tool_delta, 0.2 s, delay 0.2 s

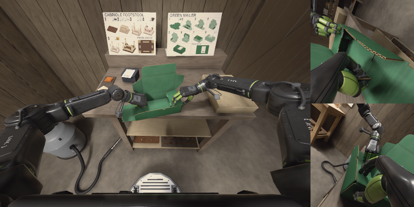R 146 481 421, -39 92 -5, -91 -39 -13, 45, tips 15 17 124, 23 76 125, 6 78 125, -10 41 60, -21 40 54. L -87 530 442, 1 90 44, -100 0 3, 0, tips 13 -33 124, 22 -43 123, 5 -46 122, -10 -44 55, -22 -42 51. Base. Head 0 49. Camera 1409, 0 75 66, 100 0 0

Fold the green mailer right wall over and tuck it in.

R499497500494500501499t499501500i500498500m500502500r500501501l500500501 L508502511500502500500t507459478i495515491m499512492r500500501l501501500 B500500500 E500499
